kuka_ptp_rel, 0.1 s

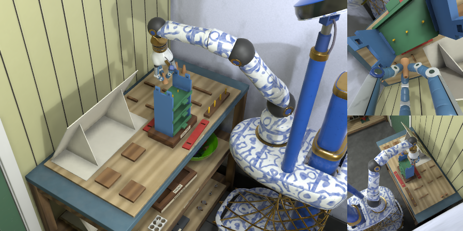R joints -54 33 -53 72 15 88 -24, 525 148 262, 1 -17 -99, 87 49 -8, 12, tips 0 -13 147, 13 7 146, -12 7 146. Torso joints 500. Base. Camera -275 1302 1290, 41 -63 -67, -84 -55 0

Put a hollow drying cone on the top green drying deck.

PTP_REL {A1 -3.61, A2 -2.92, A3 -0.98, A4 4.30, A5 -1.94, A6 -1.65, A7 1.61}
GRIP(0.0)
